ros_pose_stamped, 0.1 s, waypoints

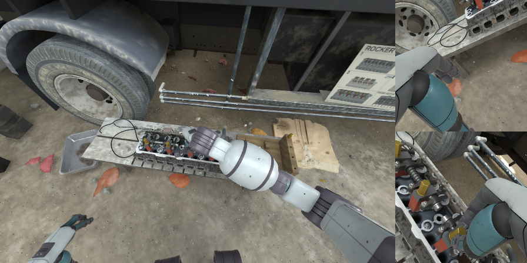R 631 -10 521, 0 -1 -100, 97 23 0, 1, tips 23 44 153, 24 76 155, 9 56 87. L 282 423 493, 0 0 -100, -100 0 0, 119, tips 21 13 152, 30 -130 154, 6 -130 154. Base. Head -6 55. Camera 257 -7 1188, 57 -6 -82, -10 -100 0
right_pose: {position: {x: 0.6312, y: -0.0099, z: 0.5214}, orientation: {x: 0.621, y: 0.784, z: -0.002, w: 0.005}}
right_gripper: {position: 0.0012}
right_thumb: {thumb_x: 0.0230, thumb_y: 0.0441, thumb_z: 0.1530}
right_index: {index_x: 0.0240, index_y: 0.0755, index_z: 0.1549}
right_middle: {middle_x: 0.0087, middle_y: 0.0559, middle_z: 0.0873}
left_pose: {position: {x: 0.2820, y: 0.4233, z: 0.4930}, orientation: {x: -0.707, y: 0.707, z: 0.000, w: 0.000}}
left_gripper: {position: 0.1190}
left_thumb: {thumb_x: 0.0214, thumb_y: 0.0135, thumb_z: 0.1519}
left_index: {index_x: 0.0300, index_y: -0.1296, index_z: 0.1536}
left_middle: {middle_x: 0.0058, middle_y: -0.1301, middle_z: 0.1545}
base: {forward: 0.0000, left: 0.0000, turn_left: 0.000}
head: {pan: -0.100, tilt: 0.965}

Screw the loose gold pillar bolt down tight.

right_pose: {position: {x: 0.6309, y: -0.0098, z: 0.5213}, orientation: {x: 0.621, y: 0.784, z: -0.001, w: 0.008}}
right_gripper: {position: 0.0000}
right_thumb: {thumb_x: 0.0261, thumb_y: 0.0442, thumb_z: 0.1519}
right_index: {index_x: 0.0244, index_y: 0.0753, index_z: 0.1539}
right_middle: {middle_x: 0.0087, middle_y: 0.0558, middle_z: 0.0865}
base: {forward: 0.0000, left: 0.0002, turn_left: 0.000}
